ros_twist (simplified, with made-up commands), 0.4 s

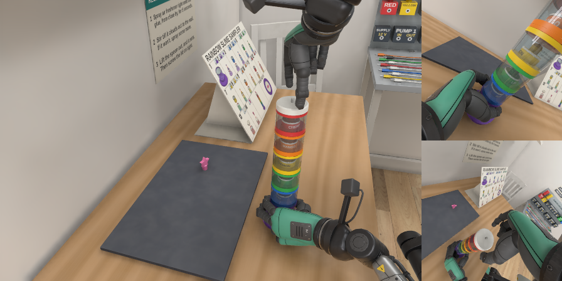R 440 -99 315, 1 -1 -100, 8 -100 1, 47, tips 14 5 124, 15 89 125, 7 44 74, -10 40 66, -22 40 59. L 445 -115 39, 9 -93 -36, -99 -10 1, 39, tips 15 -16 124, 24 -68 125, 7 -72 125, -10 -44 55, -22 -42 51. Base. Camera 536 456 558, 9 -84 -53, -100 -7 -4

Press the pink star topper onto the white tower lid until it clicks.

right_twist: {linear: {x: 0.005, y: -0.005, z: 0.015}, angular: {x: 0.01, y: 0.01, z: 0.02}}
right_gripper: {position: 0.044}
right_thumb: {thumb_x: 0.000, thumb_y: 0.007, thumb_z: 0.000}
right_index: {index_x: 0.000, index_y: -0.007, index_z: 0.000}
right_middle: {middle_x: 0.000, middle_y: 0.000, middle_z: 0.000}
right_ring: {ring_x: 0.000, ring_y: 0.000, ring_z: 0.000}
right_little: {little_x: 0.000, little_y: 0.000, little_z: 0.000}
left_twist: {linear: {x: 0.000, y: 0.000, z: 0.000}, angular: {x: 0.00, y: 0.00, z: 0.00}}
left_gripper: {position: 0.024}
left_thumb: {thumb_x: 0.000, thumb_y: 0.000, thumb_z: 0.000}
left_index: {index_x: 0.000, index_y: 0.000, index_z: 0.000}
left_middle: {middle_x: 0.000, middle_y: 0.000, middle_z: 0.000}
left_ring: {ring_x: 0.000, ring_y: 0.000, ring_z: 0.000}
left_little: {little_x: 0.000, little_y: 0.000, little_z: 0.000}
cmd_vel: {linear: {x: 0.000, y: 0.000}, angular: {z: 0.000}}
